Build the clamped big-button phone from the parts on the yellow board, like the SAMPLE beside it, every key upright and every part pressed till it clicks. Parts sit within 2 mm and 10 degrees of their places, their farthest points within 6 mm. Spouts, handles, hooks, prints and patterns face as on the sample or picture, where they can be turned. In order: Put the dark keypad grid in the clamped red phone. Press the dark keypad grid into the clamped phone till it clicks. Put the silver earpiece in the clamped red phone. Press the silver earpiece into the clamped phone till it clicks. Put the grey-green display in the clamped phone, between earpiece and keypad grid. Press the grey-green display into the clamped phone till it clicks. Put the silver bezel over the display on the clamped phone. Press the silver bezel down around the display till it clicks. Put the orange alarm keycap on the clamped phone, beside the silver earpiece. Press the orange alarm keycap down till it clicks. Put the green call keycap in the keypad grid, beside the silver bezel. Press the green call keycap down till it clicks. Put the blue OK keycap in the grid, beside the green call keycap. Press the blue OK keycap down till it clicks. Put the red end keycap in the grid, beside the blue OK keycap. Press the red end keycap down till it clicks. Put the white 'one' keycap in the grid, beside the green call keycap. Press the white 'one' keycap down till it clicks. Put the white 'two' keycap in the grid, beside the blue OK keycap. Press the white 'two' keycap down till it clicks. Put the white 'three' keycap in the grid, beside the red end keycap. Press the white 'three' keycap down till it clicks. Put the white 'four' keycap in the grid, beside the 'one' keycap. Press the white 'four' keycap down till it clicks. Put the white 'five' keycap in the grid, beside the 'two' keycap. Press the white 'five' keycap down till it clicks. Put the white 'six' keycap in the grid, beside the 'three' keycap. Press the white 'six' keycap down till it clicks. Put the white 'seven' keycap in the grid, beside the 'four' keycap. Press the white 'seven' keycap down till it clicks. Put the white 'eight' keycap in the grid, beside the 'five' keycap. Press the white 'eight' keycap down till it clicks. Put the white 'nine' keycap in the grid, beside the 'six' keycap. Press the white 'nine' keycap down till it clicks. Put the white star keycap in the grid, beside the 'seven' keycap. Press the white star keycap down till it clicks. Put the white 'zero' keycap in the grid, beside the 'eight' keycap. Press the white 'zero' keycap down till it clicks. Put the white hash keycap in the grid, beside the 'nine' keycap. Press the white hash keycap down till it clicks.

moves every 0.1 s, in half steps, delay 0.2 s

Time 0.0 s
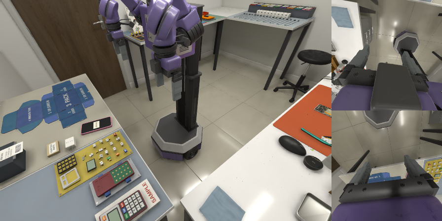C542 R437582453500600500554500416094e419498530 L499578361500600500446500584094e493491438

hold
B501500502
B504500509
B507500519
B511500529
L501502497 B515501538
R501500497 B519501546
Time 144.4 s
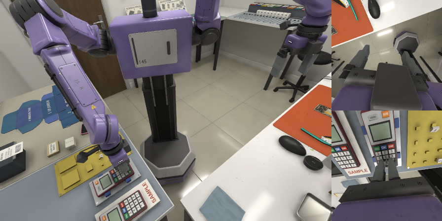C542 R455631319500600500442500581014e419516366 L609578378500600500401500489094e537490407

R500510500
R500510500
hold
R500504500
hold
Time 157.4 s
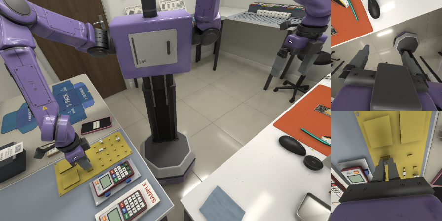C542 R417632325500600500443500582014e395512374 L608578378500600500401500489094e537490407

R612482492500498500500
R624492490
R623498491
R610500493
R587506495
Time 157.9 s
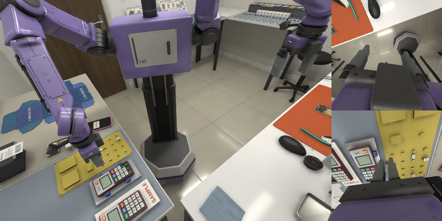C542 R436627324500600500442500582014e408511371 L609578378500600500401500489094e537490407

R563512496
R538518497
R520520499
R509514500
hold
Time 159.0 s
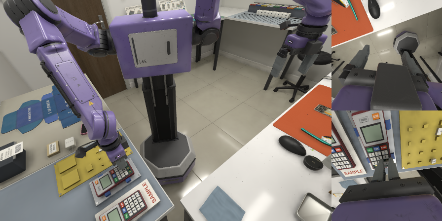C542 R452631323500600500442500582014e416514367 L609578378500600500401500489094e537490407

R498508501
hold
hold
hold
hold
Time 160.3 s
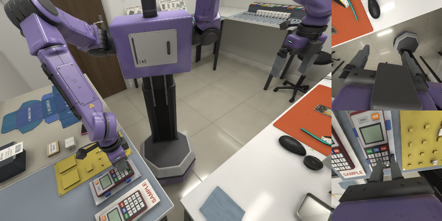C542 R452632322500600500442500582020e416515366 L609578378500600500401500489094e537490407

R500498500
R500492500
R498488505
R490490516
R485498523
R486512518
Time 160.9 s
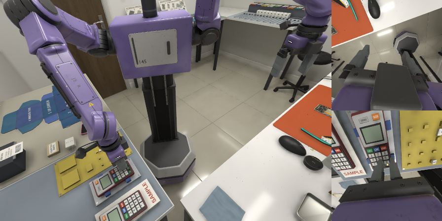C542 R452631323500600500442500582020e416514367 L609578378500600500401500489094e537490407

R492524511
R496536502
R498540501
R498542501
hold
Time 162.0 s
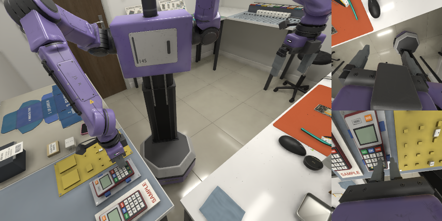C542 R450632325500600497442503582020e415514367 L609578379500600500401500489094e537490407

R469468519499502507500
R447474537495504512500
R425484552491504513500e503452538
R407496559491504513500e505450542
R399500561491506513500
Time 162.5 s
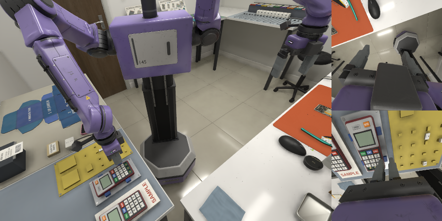C542 R445628329496600497443500582016e414507372 L609578378500600500401500489094e537490407

R399502561493506512500
R409502556494506514500
R427512547492504515500
R448524535494504514500
R469530520494502510500
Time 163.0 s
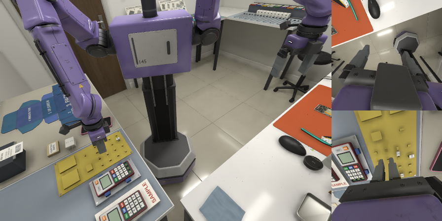C542 R425628340487599491446500584016e416499380 L608578378500600500401500489094e537490407

R485528510
R493518504499500503500
R496510502
hold
hold
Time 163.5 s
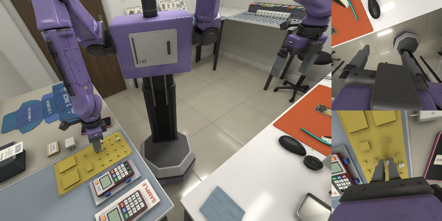C542 R420633344482598488447500585016e425501378 L609578378500600500401500489094e537490407

hold
hold
R500510500
R500518500
R500522500
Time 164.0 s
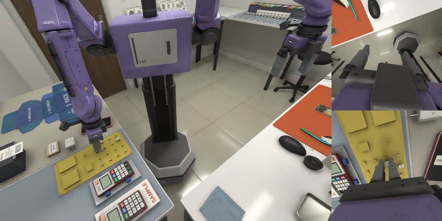C542 R420633344481598489447500585016e425501378 L609578378500600500401500489094e537490407

R500522500
R500516500
hold
hold
R500502500
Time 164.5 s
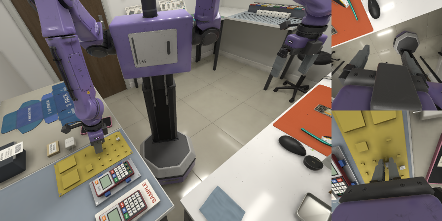C542 R420637344481598489447500585016e428504375 L609578378500600500401500489094e537490407

hold
R500502500500500500492
R500500500
hold
hold
R500500500500500500497
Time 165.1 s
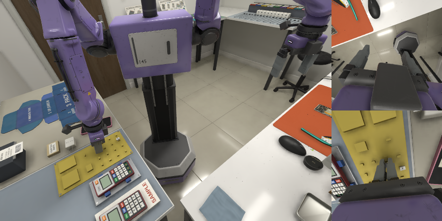C542 R420638344482598489447500585010e428504375 L609578378500600500401500489094e537490407

R500500500500500500504
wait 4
R500478500
R502458499500498500500
R512446492500486500500
R526448485500470500500
R547460468500448500500
R565472455500428500500
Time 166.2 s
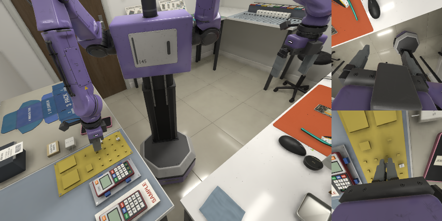C542 R421631343482598487442500582010e423499380 L609578378500600500401500489094e537490407

R581486442500410500500
R590494438500398500500e474522479
R593498434499392498500e470530470
R594498433499390498500e463540465
R596498433499390498500
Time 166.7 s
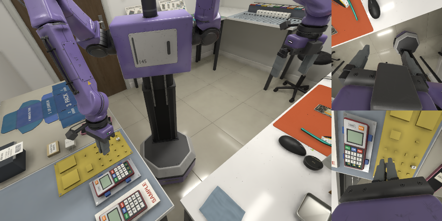C542 R437627332492598480406499535010e417501378 L609578378500600500401500489094e537490407

R595500435499392498500
R588500439499400498500
R578500446499410498500
R561504457499428498500
R545510469499448498500
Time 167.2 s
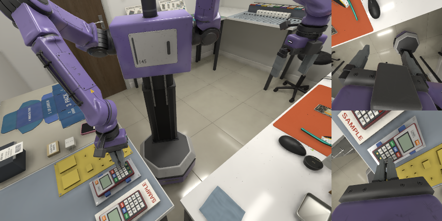C542 R455627320508598480407500464010e408512369 L609578378500600500401500489094e537490407

R527514482499468498500
R515518490
R504514496500492500500
hold
R500502500
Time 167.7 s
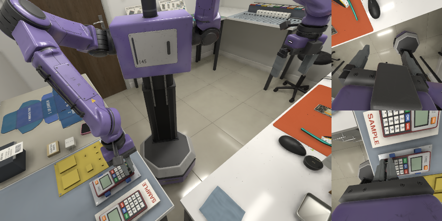C542 R461630315513598482418500443010e407519365 L609578378500600500401500489094e537490407

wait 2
R501504502
R501506502
R498510501
R500510500
hold
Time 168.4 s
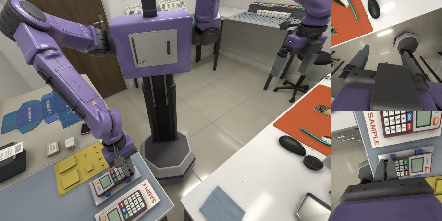C542 R461631315513598483419500442010e408520365 L609578378500600500401500489094e537490407

R500504500
hold
hold
R500502500500500500510
R500502500500500500507
hold
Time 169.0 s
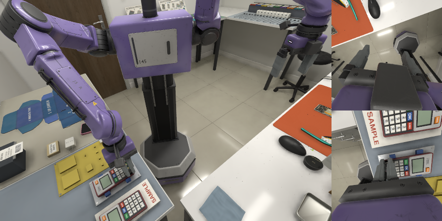C542 R461631316513598483419500442010e408520365 L609578378500600500401500489094e537490407

hold
R500500500504500504500
R499494498514500511500
R503490505524500517500
R507492519529500519500
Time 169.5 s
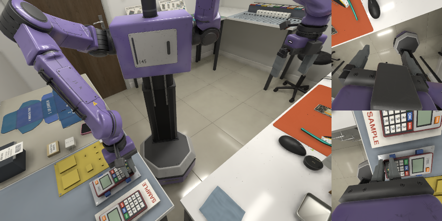C542 R461632316511598484419500442016e408520364 L609578378500600500401500489094e537490407

R511496526527500518500
R509500522
R504506513
R500516504
R498528501e512512492
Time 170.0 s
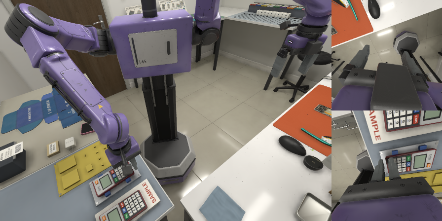C542 R462631319500600499418500442017e413523362 L609578378500600500401500489094e537490407

R500540500
R500542500
hold
hold
hold
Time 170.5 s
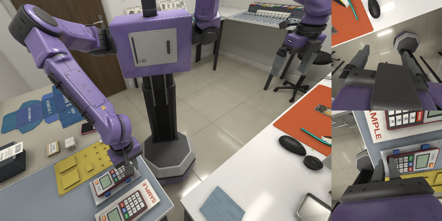C542 R462632319500600498418499442017e415523361 L609578379500600499401500489094e537490407

hold
hold
R499510498
R496484502505498497504
R488474517
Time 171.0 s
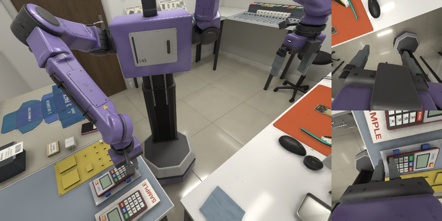C542 R462632319499600498418498442017e416523362 L609578379500600500401500489094e537490407

R473470536
R456476573501496497500
R439488602500492500500e448448543
R425496624500490500500e442442553
R418500632500490500500e443442561
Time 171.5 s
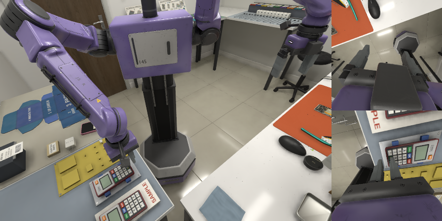C542 R457628328500600500420500440021e408517366 L609578378500600500401500489094e537490407

R419500629502492499500e444446563
R428502620502492499500e454456556
R443514597e474472537
R459526571501494502500e492488515
R475532544e505500497
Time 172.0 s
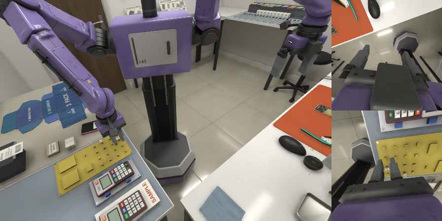C542 R442629352501600499423500436021e398507378 L608578378500600500401500489094e537490407

R486528522e511506490
R494518510e509504491
R497510504e506504495
Re501502497
hold
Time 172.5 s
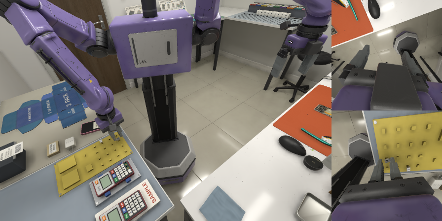C542 R438634358500600500425500434021e399507377 L609578378500600500401500489094e537490407

hold
hold
R500508500
R500516500
R500518500
R500516500
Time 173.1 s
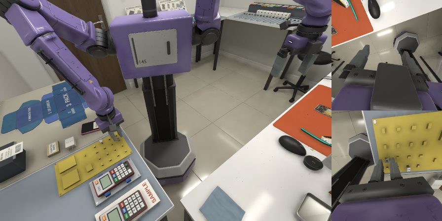C542 R438634358500600500425500434021e400508376 L609578378500600500401500489094e537490407

hold
hold
hold
R498500501500500500489
hold
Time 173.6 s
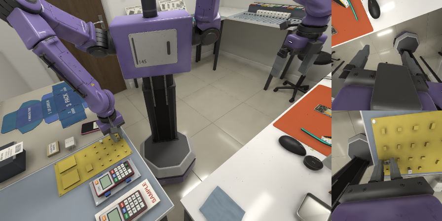C542 R438637358500600500425500434021e401509375 L609578378500600500401500489094e537490407

R500500500
hold
R500500500500500500496
R500500500500500500505
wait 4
R500486500
R502470499500502500500
R506458490500514500500
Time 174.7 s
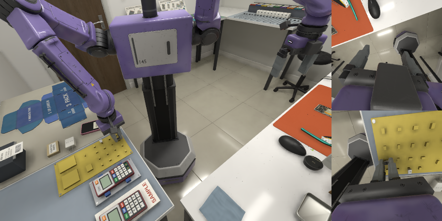C542 R438637358500600500425500434014e400509375 L609578378500600500401500489094e537490407

R512454479500530500500e488482521
R522462458500554500500e502490508
R529470441500574500500e515498495
R537482426500592500500e531508480
R541492420500604500500e541512471
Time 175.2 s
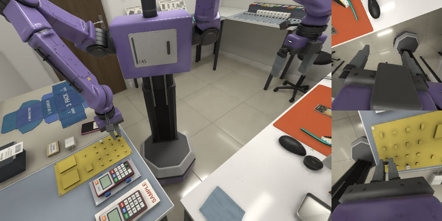C542 R440629354500600500414500449014e399506378 L608578378500600500401500489094e537490407

R543498416499608498500e550516466
R545500415499612498500
R547500414499612498500
R545498415500610500500
R542500422500602500500
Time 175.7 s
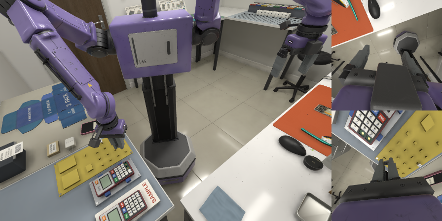C542 R448628338500600500402500519014e408509372 L609578378500600500401500489094e537490407

R536500429500592500500
R529506446498572501500
R521512461497552499500
R513518476497532499500
R505520488499518498500e518512491
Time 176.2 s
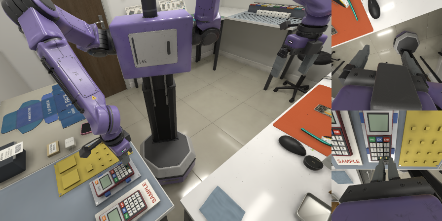C542 R456628323500600501434499575014e417514367 L609578378500600500401500489094e537490407

R502514495500508500500e513508494
Re508504498
hold
hold
hold
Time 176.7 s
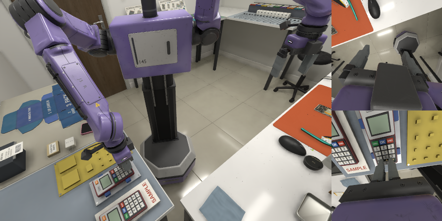C542 R457631321500600500442500582014e419516366 L609578378500600500401500489094e537490407

hold
R500504500
R500506500
R500510500
R500510500
hold
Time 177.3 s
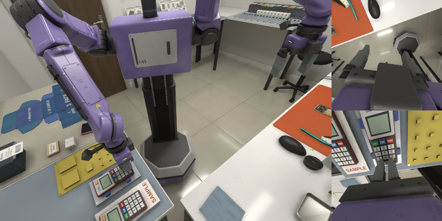C542 R457632321500600500442500581014e420516365 L609578378500600500401500489094e537490407

R500504500
hold
hold
R500504500500500500510
R500504500500500500506
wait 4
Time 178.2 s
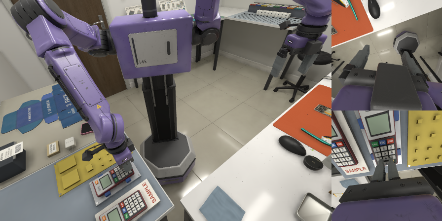C542 R457632321500600500442500582020e420517365 L609578378500600500401500489094e537490407

R500500500
R500492500
R495488507
R488488517
R484498521
R488512517
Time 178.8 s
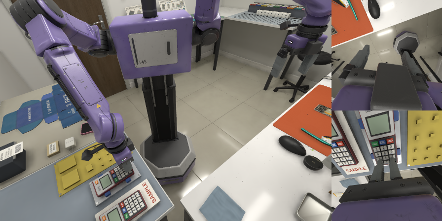C542 R457631322500600500442500582020e419515366 L609578378500600500401500489094e537490407

R493528508
R497542504
R498544501
R498544501
R498544501
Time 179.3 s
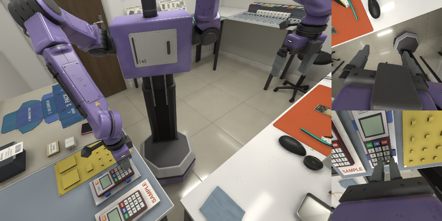C542 R455632324500600498442502582020e418515366 L609578379500600500401500489094e537490407

hold
hold
hold
R498512501
R497484504
R487474513e479476517
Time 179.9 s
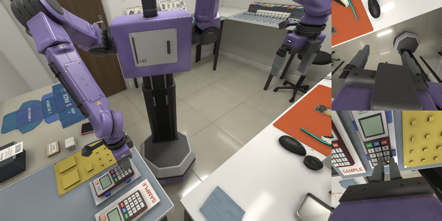C542 R455632324499600497442502582020e419515366 L609578379500600500401500489094e537490407

R472470525504498498500e474466524
R450476547502496499500
R430486566500494500500
R414496578500492500500
R403500583500492500500
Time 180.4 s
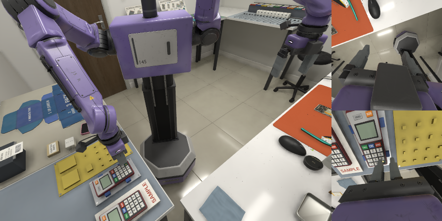C542 R449628329500600500441500581020e413510371 L609578378500600500401500489094e537490407

R398502588502492499500
R399500590502492499500
R406500586
R418502578500494500500e466474548
R434516561501494502500
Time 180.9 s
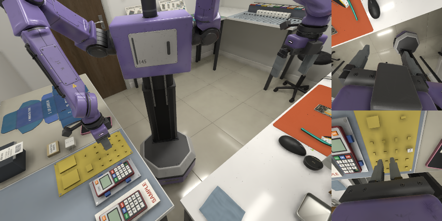C542 R429628346501600500437501577020e401502381 L609578378500600500401500489094e537490407

R452526544
R470532526
R484528512
hold
hold
